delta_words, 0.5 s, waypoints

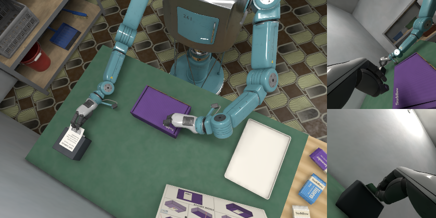R -471 906 217, -54 47 -70, -22 -88 -42, 0, tips 16 42 123, 21 51 125, 5 52 124. L -35 842 210, -46 89 7, 87 47 -14, 8, tips 15 -35 124, 21 -58 125, 4 -58 125. Base. Camera 1847, -8 95 31, 100 8 0

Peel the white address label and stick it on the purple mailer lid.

R right 15 up 46 away 30 tipaway 0 open 1t504529485i497477487m500492495 L right 1 up 1 away 1 tipaway 0 open 1t500501500i500500500m500500500 B500500500
